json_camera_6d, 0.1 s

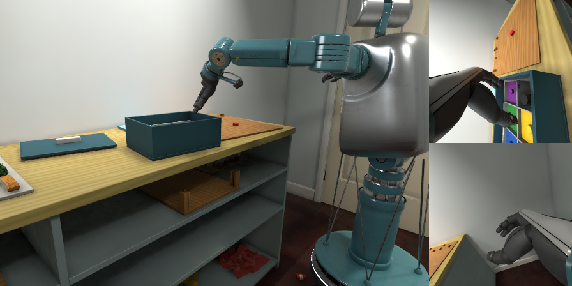R 669 -369 1608, -84 49 -24, -40 -25 88, 48, tips 15 15 124, 24 78 126, 6 78 125. L -59 -120 931, -51 82 27, -3 29 -96, 78, tips 15 -1 124, 24 -92 125, 6 -97 125. Base. Camera 1068, 2 -96 -27
{"right": {"position": [0.669, -0.369, 1.608], "rotation": [-0.375, -0.832, -0.409, -0.398, -0.254, 0.881], "gripper": 0.048, "thumb": [0.015, 0.015, 0.124], "index": [0.024, 0.078, 0.126], "middle": [0.006, 0.078, 0.125]}, "left": {"position": [-0.059, -0.120, 0.931], "rotation": [0.859, 0.497, 0.125, -0.031, 0.295, -0.955], "gripper": 0.078, "thumb": [0.015, -0.001, 0.124], "index": [0.024, -0.092, 0.125], "middle": [0.006, -0.097, 0.125]}, "base": [0.000, 0.000, 0.000]}

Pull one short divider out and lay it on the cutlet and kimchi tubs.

{"right": {"position": [0.669, -0.369, 1.608], "rotation": [-0.375, -0.832, -0.409, -0.398, -0.254, 0.881], "gripper": 0.049, "thumb": [0.015, 0.015, 0.124], "index": [0.024, 0.078, 0.126], "middle": [0.006, 0.078, 0.125]}, "left": {"position": [-0.066, -0.125, 0.927], "rotation": [0.867, 0.444, 0.224, 0.092, 0.300, -0.949], "gripper": 0.057, "thumb": [0.015, -0.013, 0.124], "index": [0.024, -0.080, 0.125], "middle": [0.006, -0.085, 0.125]}, "base": [0.000, 0.000, 0.000]}
